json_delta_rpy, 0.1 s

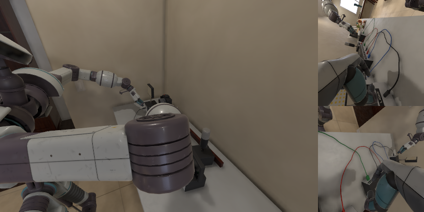R 653 1 175, 61 -11 -78, -30 89 -35, 19, tips 24 31 133, 26 86 135, 8 54 93. L 628 576 112, 58 4 -81, -7 100 0, 17, tips 24 -32 134, 25 -84 135, 9 -54 93. Base. Camera 362 -608 805, 30 81 -51, 94 -35 -1

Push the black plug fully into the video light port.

{"left": {"position": {"x": -12.6, "y": -5.1, "z": 9.4}, "grip": 0.15}}
